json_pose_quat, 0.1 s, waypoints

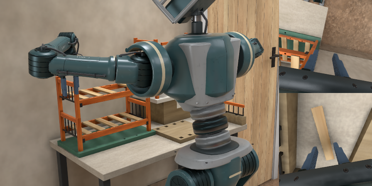R 428 -493 827, 0 0 -100, -42 91 0, 44. L 449 286 1080, 1 1 -100, 0 100 1, 40. Base. Camera -863 927 1406, 78 -58 -23, -61 -79 -4
{"right": {"position": [0.428, -0.493, 0.827], "rotation": [0.002, -0.216, 0.976, -0.002], "gripper": 0.044}, "left": {"position": [0.449, 0.286, 1.080], "rotation": [0.003, -0.002, 1.000, 0.005], "gripper": 0.040}, "base": [0.000, 0.000, 0.000]}

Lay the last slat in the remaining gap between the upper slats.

{"right": {"position": [0.427, -0.491, 0.799], "rotation": [0.001, -0.216, 0.976, -0.002]}, "left": {"rotation": [0.001, -0.003, 1.000, -0.001]}}
